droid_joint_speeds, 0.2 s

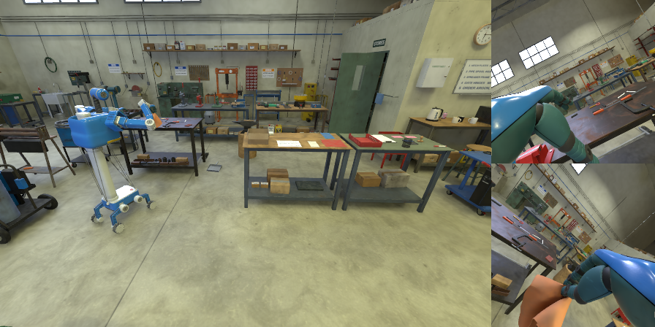R joints 46 69 -8 128 55 -85 46, 558 -241 458, 40 4 -91, 91 8 40, 0, tips 19 38 125, 22 53 126, 8 48 124. L joints 35 98 -33 129 23 -57 104, 597 360 382, 64 -3 -77, -71 -41 -57, 96, tips 15 12 123, 21 -106 124, 4 -106 125. Torso joints 671. Base. Camera -1273 -2358 988, 81 39 -43, 43 -90 0

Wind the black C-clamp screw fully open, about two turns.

[0.00, 0.00, 0.00, 0.00, 0.00, 0.00, 0.00, 1.00, 0.000, 0.000, 0.000, 0.000, 0.000, 0.000, 0.000, 0.000, 0.000, 0.00, 0.00, 0.00, 0.00, 0.00, 0.00, 0.00, 0.00, 0.000, 0.000, 0.000, 0.000, 0.000, 0.000, 0.000, 0.000, 0.000, 0.000, 0.000, 0.000, 0.00]
